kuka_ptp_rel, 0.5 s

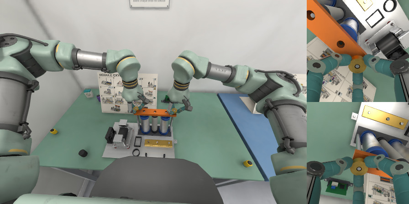R joints 90 27 -81 111 -129 122 146, 443 -85 1092, 0 0 -100, 23 97 0, 21, tips 0 -17 145, 17 10 145, -15 10 146. L joints 109 30 -106 113 -105 93 -141, 443 114 1091, 0 -1 -100, -98 20 0, 21, tips 0 18 146, 17 -10 146, -15 -9 146. Torso joints 453. Base. Camera 108 6 1490, 70 4 -72, 5 -100 0

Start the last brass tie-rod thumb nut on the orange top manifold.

R: PTP_REL {A1 5.07, A2 0.05, A3 -6.95, A4 -0.63, A5 7.65, A6 -8.83, A7 -45.99}
R: GRIP(24.5)
R: SET_thumb({thumb_x -1.0, thumb_y -13.2, thumb_z 5.4})
R: SET_index({index_x 20.9, index_y 11.6, index_z 11.5})
R: SET_middle({middle_x -19.4, middle_y 9.9, middle_z 10.1})
L: PTP_REL {A1 -2.77, A2 0.35, A3 3.70, A4 -0.32, A5 -3.19, A6 4.16, A7 48.83}
L: GRIP(24.6)
L: SET_thumb({thumb_x 0.0, thumb_y 16.9, thumb_z 7.5})
L: SET_index({index_x 18.2, index_y -13.9, index_z 10.2})
L: SET_middle({middle_x -20.6, middle_y -11.8, middle_z 11.0})
